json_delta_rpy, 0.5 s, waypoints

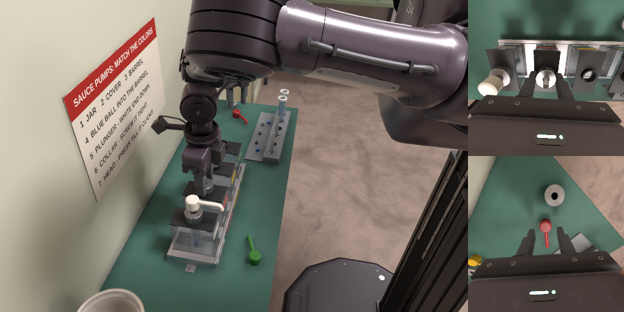R 494 -385 795, 0 1 -100, -70 -71 -1, 41. L 471 86 868, 0 0 -100, -8 -100 0, 36. Base. Camera 285 657 1434, 16 -76 -63, -98 -21 0

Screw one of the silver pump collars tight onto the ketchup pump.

{"right": {"position": {"x": -0.1, "y": -0.3, "z": -0.8}}, "left": {"position": {"x": -0.5, "y": 0.5, "z": -0.1}, "rotation": {"roll": 0.3, "pitch": -0.1, "yaw": -60.6}, "grip": 0.28}, "base": {"forward": -0.5, "left": 0.1, "turn_left": 0.0}}
